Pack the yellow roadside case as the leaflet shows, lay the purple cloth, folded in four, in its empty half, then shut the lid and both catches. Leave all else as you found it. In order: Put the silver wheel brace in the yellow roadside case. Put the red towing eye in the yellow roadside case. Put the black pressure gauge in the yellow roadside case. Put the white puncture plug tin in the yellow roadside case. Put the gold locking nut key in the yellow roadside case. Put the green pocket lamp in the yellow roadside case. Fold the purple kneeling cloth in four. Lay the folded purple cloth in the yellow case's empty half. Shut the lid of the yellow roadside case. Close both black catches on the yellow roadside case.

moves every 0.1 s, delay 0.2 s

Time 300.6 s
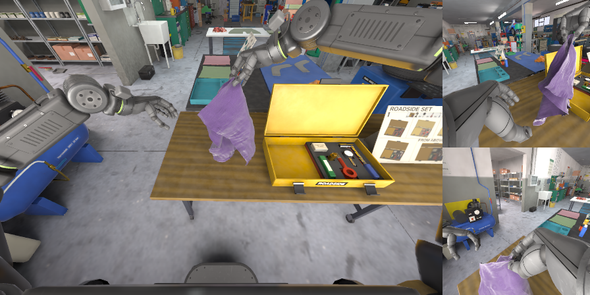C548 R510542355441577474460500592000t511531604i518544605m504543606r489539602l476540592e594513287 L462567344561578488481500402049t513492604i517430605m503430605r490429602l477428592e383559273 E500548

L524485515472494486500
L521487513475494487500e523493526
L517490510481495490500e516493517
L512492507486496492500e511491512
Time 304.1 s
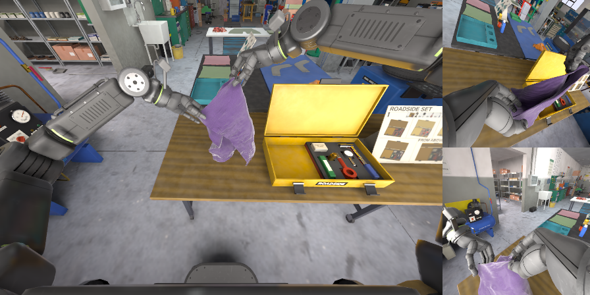C548 R510542355441577474460500592000t511531604i518544605m504543606r489539602l476540592e594513287 L488565345581544462485453413021t513479604i517445605m503446605r490446602l477444592e398560290 E500548

Lt500496500i500504500m500505500r500505500l500505500
Lt500496500i500504500m500505500r500505500l500506500
Lt500496500i500505500m500505500r500505500l500506500
Lt500496500i500505500m500505500r500505500l500506500
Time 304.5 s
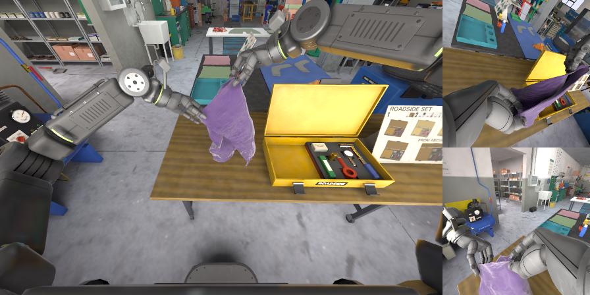C548 R510542355441577474460500592000t511531604i518544605m504543606r489539602l476540592e594513287 L488565345581544462485453413010t513474604i517450605m503453605r490452602l477450592e398560290 E500548

Lt500496500i500505500m500505500r500505500l501506500
Lt500495500i500505500m500505500r500505500
Lt500495500i500505499
Lt500494499i500506498
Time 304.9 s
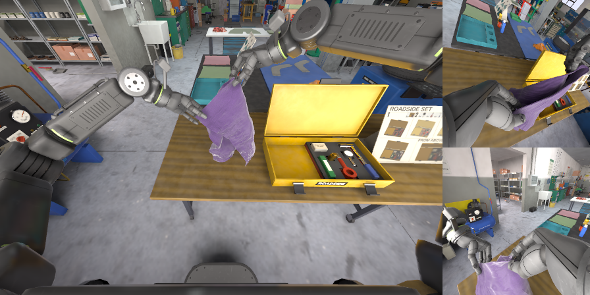C548 R510542355441577474460500592000t511531604i518544605m504543606r489539602l476540592e594513287 L488565345581544462485453413000t513470604i517455606m503459606r490458603l476458592e398560290 E500548

Lt500493500
Lt501490497m501504498
Lt502483494i499509497m501506497
Lt502477490i498513495m501508496
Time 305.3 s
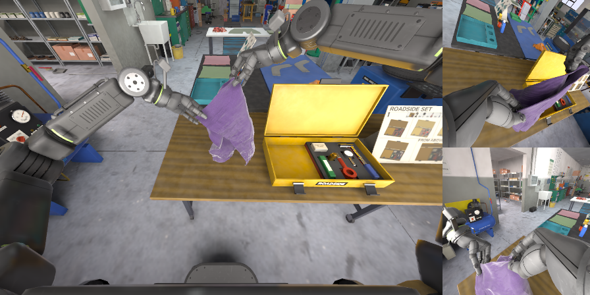C548 R510542355441577474460500592000t511531604i518544605m504543606r489539602l476540592e594513287 L488565345581544462485453413000t512470606i518457606m503460607r490461603l477460592e398560290 E500548

Lm501507496
hold
hold
Lt503478491
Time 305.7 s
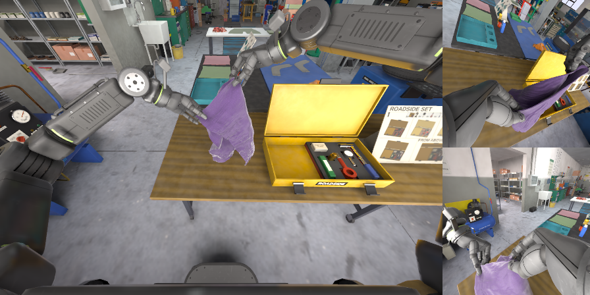C548 R510542355441577474460500592000t511531604i518544605m504543606r489539602l476540592e594513287 L488565345581544462485453413000t511468605i515458605m503461606r490461603l477460592e398560290 E500548

hold
hold
hold
hold
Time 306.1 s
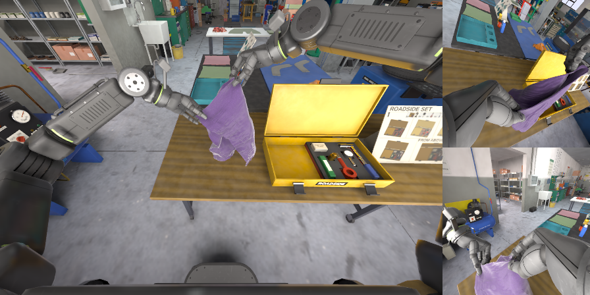C548 R510542355441577474460500592000t511531604i518544605m504543606r489539602l476540592e594513287 L488565345581544462485453413000t512468605i514458605m505461606r490461603l477460592e398560290 E500548

hold
hold
hold
hold
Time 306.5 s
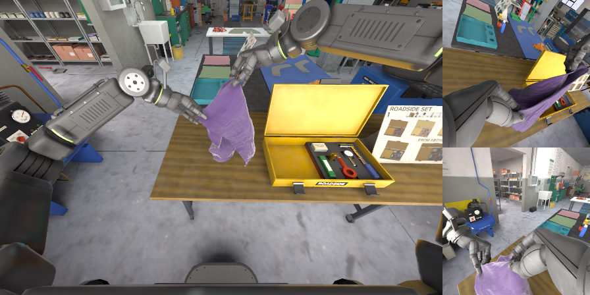C548 R510542355441577474460500592000t511531604i518544605m504543606r489539602l476540592e594513287 L488565345581544462485453413000t512468605i514458605m505461606r490461603l477460592e398560290 E500548

hold
hold
hold
hold
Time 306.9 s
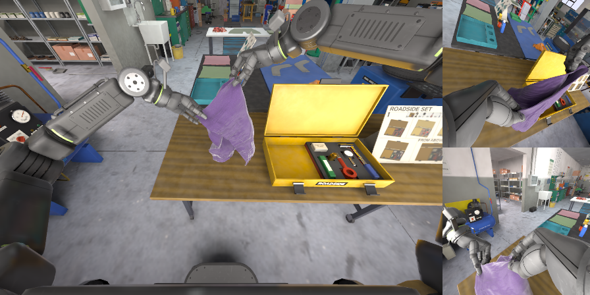C548 R510542355441577474460500592000t511531604i518544605m504543606r489539602l476540592e594513287 L488565345581544462485453413000t512468605i514458605m505461606r490461603l477460592e398560290 E500548

hold
hold
hold
hold
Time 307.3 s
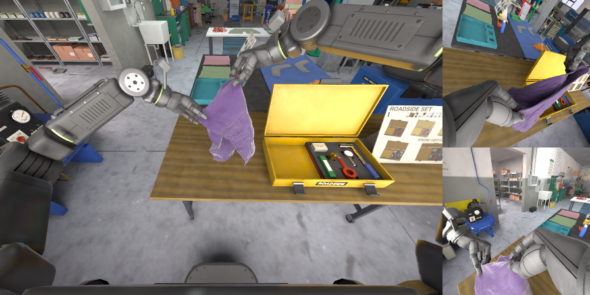C548 R510542355441577474460500592000t511531604i518544605m504543606r489539602l476540592e594513287 L488565345581544462485453413000t512468605i514458605m505461606r490461603l477460592e398560290 E500548

hold
hold
hold
hold
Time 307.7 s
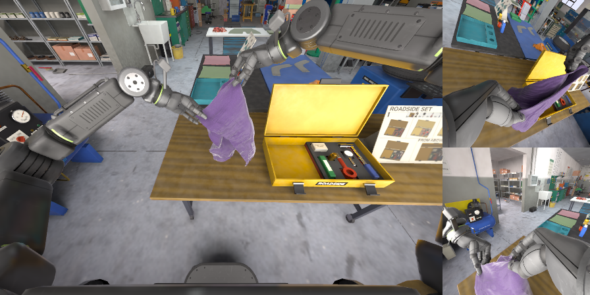C548 R510542355441577474460500592000t511531604i518544605m504543606r489539602l476540592e594513287 L488565345581544462485453413000t512468605i514458605m505461606r490461603l477460592e398560290 E500548

hold
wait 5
R500502499 L500497499502502501500
R500506499 L498495500506505502500
R500509500 L497492501511509504500
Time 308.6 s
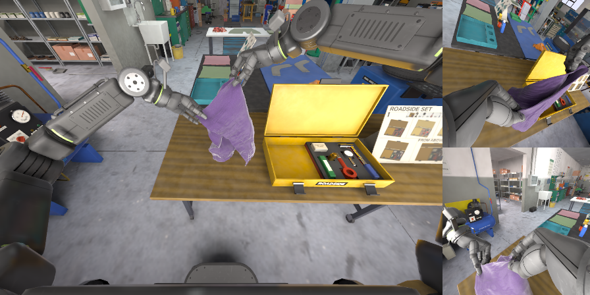C548 R510542355441577474460500592000t511531604i518544605m504543606r489539602l476540592e594513287 L488565345581544462485453413000t512468605i514458605m505461606r490461603l477460592e398560290 E500548

R500511500 L495489501515513506500
R500511500 L494487502518516507500
R501511500 L493485502520518507500
R500511500 L493485502521519508500
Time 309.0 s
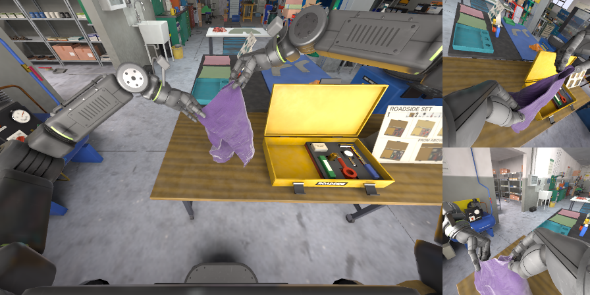C548 R510545355441577474460500592000t511531604i518544605m504543606r489539602l476540592e594515288 L487563346576551460480461410000t512468605i514458605m505461606r490461603l477460592e399559291 E500548

R500511500500500501500 L492484502521519508500e505487506
R499511500500501502500 L493485502521519508500e503484504
R498511499500501503500 L492484502521519508500e502482503
R497511499500502504500 L493484502521519508500e503483503
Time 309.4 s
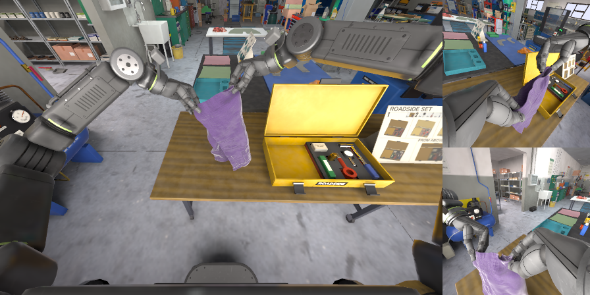C548 R510548356441577474460500592000t511531604i518544605m504543606r489539602l476540592e595516289 L484559347563566459463479409000t512468605i514458605m505461606r490461603l477460592e401556292 E500548

R496511499500502505500 L493485502521518507500e501481502
R496510499500503506500 L493484502521518507500e502483502
R495510499500503506500 L494484502521519507500e503482502
R495510499500503507500 L496482503521519506500e504483502
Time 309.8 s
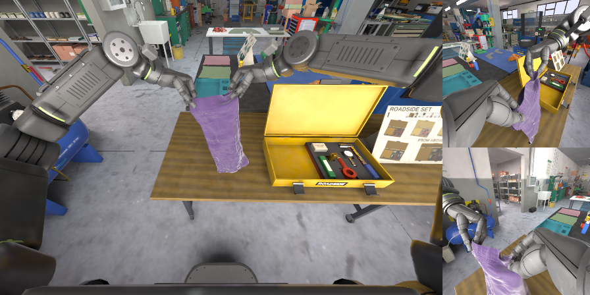C548 R509553356438574475461499592000t511531604i518544605m504543606r489539602l476540592e596519289 L481555348548580465446496416000t512468605i514458605m505461606r490461603l477460592e401550293 E500548

R494509498501503508500 L498482503521520505500e507484505
R494509498501504509500 L499480504521520504500e506483503
R494509498500504509500 L500479505521520504500e508484504
R493510498500504508500 L501479506521520504500e510485505
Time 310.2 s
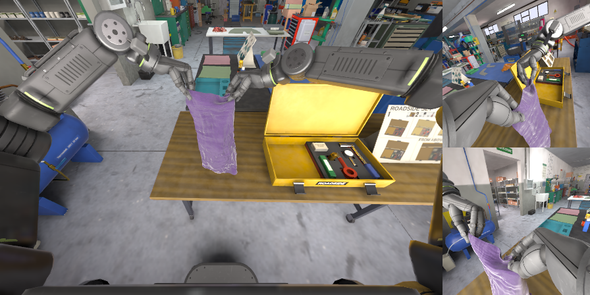C548 R507555356431569477465496593000t512531604i518544605m504543606r489539602l476540592e597522289 L479549350536590476429510430000t512468605i514458605m505461606r490461603l477460592e402544294 E500548

R493509498500504508500 L502478506521520503500e511484506
R493509498500504508500 L503478506520520503500e512485506
R494508498500504508500 L503481505518519502500e511486505
R496506498e504521504 L502486503513514502500
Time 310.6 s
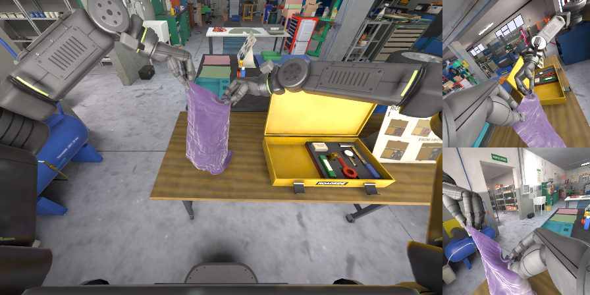C548 R504558356424562481469492595000t512531604i518544605m504543606r489539602l476540592e598525290 L479543353528596491415521452000t511468605i514459605m505461606r490461603l477460592e404538295 E500548

R498503498500501503500e505526504
Re506532504
Re505534504
Re503540505
